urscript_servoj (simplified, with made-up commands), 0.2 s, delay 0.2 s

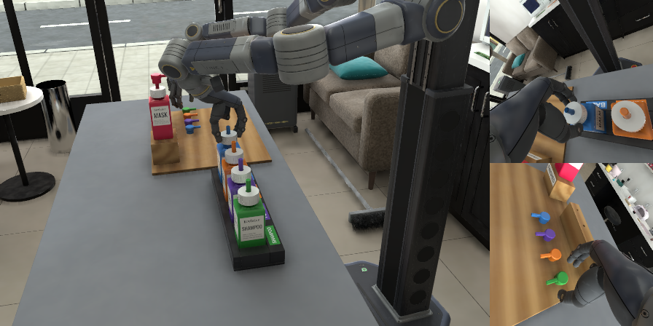R joints 68 63 -69 37 96 -74 -85, 495 -526 57, 0 0 -100, 74 68 0, 53, tips 15 13 124, 24 81 125, 6 81 125, -10 40 66, -22 39 59. L joints 8 82 -95 52 121 -94 -112, 461 9 154, 0 0 -100, 91 42 0, 38, tips 14 -19 124, 24 -73 125, 6 -72 125, -10 -43 56, -22 -42 51. Torso joints 648. Base. Camera 683 1043 627, -22 -86 -46, -96 26 -3
right: servoj([1.1926, 1.1038, -1.2123, 0.6464, 1.6708, -1.2840, -1.4823])
right: rq_move(114)
right: set_thumb([0.015, 0.013, 0.124])
right: set_index([0.024, 0.081, 0.125])
right: set_middle([0.006, 0.081, 0.125])
right: set_ring([-0.010, 0.040, 0.066])
right: set_little([-0.022, 0.039, 0.059])
left: servoj([0.1330, 1.4293, -1.6601, 0.9098, 2.1145, -1.6485, -1.9465])
left: rq_move(153)
left: set_thumb([0.014, -0.019, 0.124])
left: set_index([0.024, -0.073, 0.125])
left: set_middle([0.006, -0.072, 0.125])
left: set_ring([-0.010, -0.043, 0.056])
left: set_little([-0.022, -0.042, 0.051])
set_torso([0.648])
set_base([0.000, 0.000, 0.0000])

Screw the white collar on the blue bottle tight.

right: servoj([1.1943, 1.1064, -1.2119, 0.6488, 1.6714, -1.2873, -1.4796])
right: set_index([0.024, 0.080, 0.125])
right: set_little([-0.021, 0.039, 0.059])
left: servoj([0.4622, 1.4405, -1.7150, 1.3491, 2.0683, -1.0747, -1.1694])
left: rq_move(127)
left: set_thumb([0.016, -0.015, 0.124])
left: set_index([0.024, -0.078, 0.125])
left: set_middle([0.006, -0.078, 0.125])
left: set_ring([-0.010, -0.041, 0.062])
left: set_little([-0.021, -0.039, 0.054])
set_torso([0.646])
